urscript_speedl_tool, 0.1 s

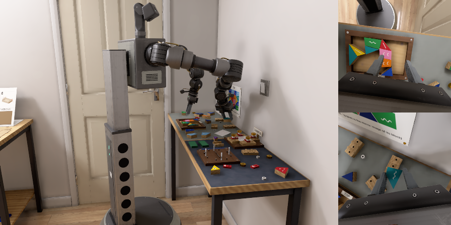R 391 448 1697, 35 87 36, 72 0 -69, 44. L 133 435 1849, -26 97 0, -2 0 100, 58. Base. Camera 527, 0 23 97, 100 1 0

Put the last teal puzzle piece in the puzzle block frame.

speedl(in_tool([0.009, -0.158, -0.002, 0.34, 0.02, -0.58]), a=5) # right
rq_move(165) # right
speedl(in_tool([-0.100, 0.189, -0.034, 0.04, -0.23, -0.11]), a=5) # left
rq_move(120) # left
set_base([0.000, 0.000, 0.00])
